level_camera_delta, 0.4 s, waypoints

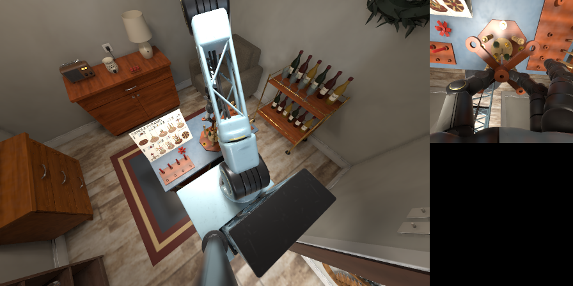R -8 840 680, 0 100 -1, 80 0 61, 25, tips 0 -25 175, 30 95 176, 0 24 177, -30 95 176. Camera 1150, 0 87 49, 100 0 0

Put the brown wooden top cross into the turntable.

R502505500500500500485t500525489i500500500m500461480r500500500
